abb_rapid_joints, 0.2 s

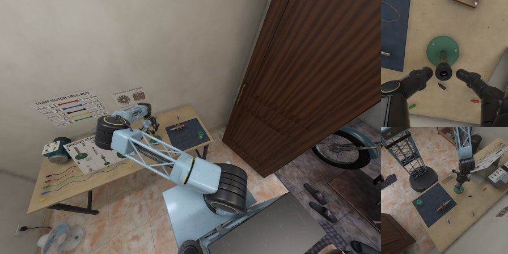R joints -46 78 -54 83 -108 -59 50, 794 197 153, -1 3 -100, -21 98 3, 44, tips 0 -35 176, 30 125 157, 0 33 178, -30 125 157. Torso joints 750. Base. Camera 9 172 1092, 57 -26 -78, -42 -91 0
MoveAbsJ [-46.2,77.8,-54.2,83.0,-108.2,-58.6,50.1], vmax, fine, tool0;
g_MoveTo 44.2;
Set_thumb [0.0,-34.8,176.1];
Set_index [30.3,124.7,156.9];
Set_middle [0.0,32.7,177.8];
Set_ring [-30.3,124.8,156.9];
Set_torso [750.2];
Set_base [0.0,0.0,0.0];

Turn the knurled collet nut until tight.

MoveAbsJ [-45.4,76.8,-52.3,82.6,-110.9,-57.6,30.3], vmax, fine, tool0;
g_MoveTo 44.0;
Set_thumb [0.0,-35.5,176.0];
Set_index [30.3,124.9,156.6];
Set_middle [0.0,32.4,177.7];
Set_ring [-30.3,124.7,157.0];
Set_base [-0.1,0.0,0.0];
